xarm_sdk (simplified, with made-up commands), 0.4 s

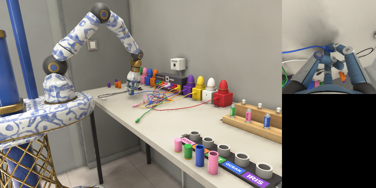R 499 79 31, -11 23 -97, -52 81 26, 16, tips 0 28 102, 10 0 145, -10 -1 145. Base. Camera -63 -1060 360, 47 85 -26, 86 -50 -7
arm.set_servo_cartesian([498.5, 78.8, 31.2, 165.1, 1.8, -147.7])
arm.set_gripper_position(98)
arm.move_thumb(0.0, 28.4, 101.9)
arm.move_index(10.4, -0.1, 144.8)
arm.move_middle(-9.7, -0.7, 144.5)
base.move(0.0, 0.0, 0.0)

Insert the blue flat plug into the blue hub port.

arm.set_servo_cartesian([499.8, 68.0, 57.5, 189.3, 6.8, -130.7])
arm.set_gripper_position(105)
arm.move_thumb(0.0, 28.3, 101.9)
arm.move_index(-10.4, -3.0, 133.7)
arm.move_middle(10.5, -3.5, 133.5)
base.move(0.1, 0.0, 0.0)
